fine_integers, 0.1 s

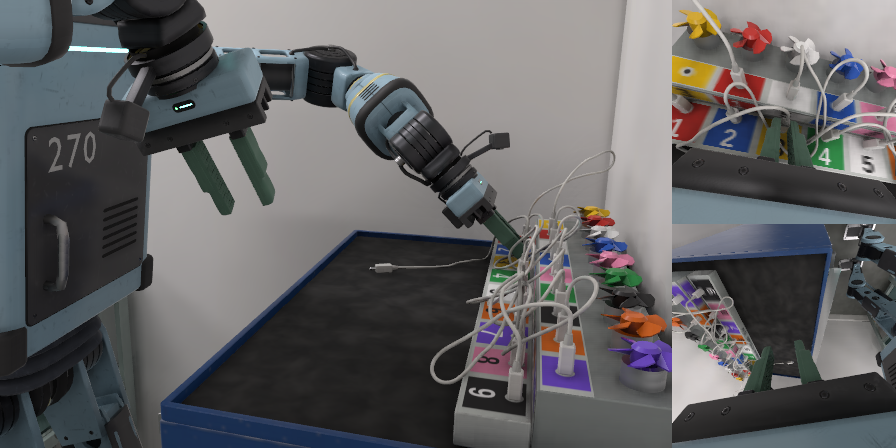R 362 -196 198, 22 45 -87, -96 -5 -27, 30. L 626 202 57, 71 -4 -70, -6 -100 0, 11. Base. Camera 575 -730 310, -22 94 -24, 97 23 0
36177,-19589,19763,-19621,17494,1868,2996,62586,20170,5667,28786,-803,11990,1099,0,0,0

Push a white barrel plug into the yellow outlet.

36290,-19598,19754,-19631,17504,1875,2996,62574,20267,4577,28861,-819,11806,18,3,10,-2
